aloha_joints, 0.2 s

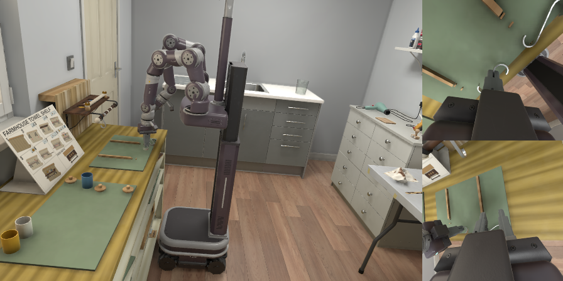R joints -8 11 54 125 -13 -47 24, 358 -110 154, 55 25 -80, 2 -96 -28, 27. L joints -20 15 71 85 3 7 -46, 327 93 55, 2 -2 -100, -88 -47 -1, 1. Torso joints 770. Base. Camera 35 1681 739, -4 -93 -37, -99 1 10
[-0.341, 0.265, 1.243, 1.485, 0.058, 0.121, -0.802, 0.01, -0.141, 0.195, 0.936, 2.187, -0.228, -0.819, 0.419, 0.29, 0.770, 0.000, 0.000, 0.000]

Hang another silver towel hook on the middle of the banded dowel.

[-0.274, 0.071, 1.404, 1.394, 0.467, 0.201, -1.117, 0.00, -0.138, 0.304, 1.012, 2.078, -0.452, -1.046, 0.592, 0.29, 0.770, 0.000, 0.000, 0.000]
